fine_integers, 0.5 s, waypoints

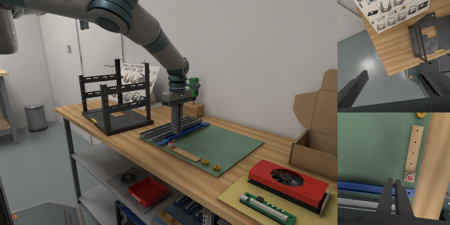R 645 -409 871, 0 0 -100, -97 -24 1, 8. L 473 398 1306, 0 0 -100, 0 -100 0, 128. Base. Camera 204 -1102 1219, 48 82 -31, 86 -50 0
64548,-40892,87091,24660,-19391,-39,785,47340,39846,130610,-31406,-6,51,12800,0,0,0

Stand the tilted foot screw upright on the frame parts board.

63968,-52897,87361,24655,-19392,-19,0,47232,39862,130654,-31414,-6,26,12800,-4,-8,3
